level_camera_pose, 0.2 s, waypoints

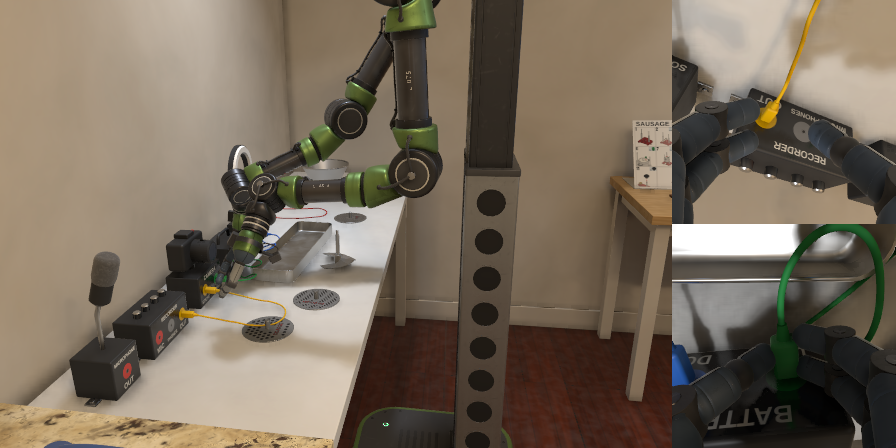R -293 603 1529, -13 99 -3, -16 -5 -99, 10, tips 0 -13 144, 12 14 146, -12 14 146. L -272 537 1181, -52 85 3, 13 12 -98, 31, tips 0 24 145, 12 -24 146, -12 -24 147. Base. Camera 653, -1 32 95, 100 3 0
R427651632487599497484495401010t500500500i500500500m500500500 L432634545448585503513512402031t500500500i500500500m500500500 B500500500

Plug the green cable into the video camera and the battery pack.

R427650632487599497484495401025t500489501i500509501m500509500
